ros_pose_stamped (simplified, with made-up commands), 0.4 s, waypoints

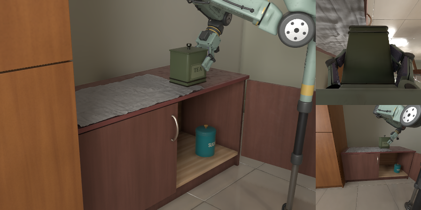R 509 -318 649, 49 47 -74, -70 71 -1, 100. Camera 663 1202 983, 0 -95 -32, -100 0 0
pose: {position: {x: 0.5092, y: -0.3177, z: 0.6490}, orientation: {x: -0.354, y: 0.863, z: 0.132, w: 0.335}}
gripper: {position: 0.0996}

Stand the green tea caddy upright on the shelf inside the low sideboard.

pose: {position: {x: 0.4360, y: -0.2783, z: 0.6008}, orientation: {x: -0.361, y: 0.861, z: 0.140, w: 0.329}}
gripper: {position: 0.0799}
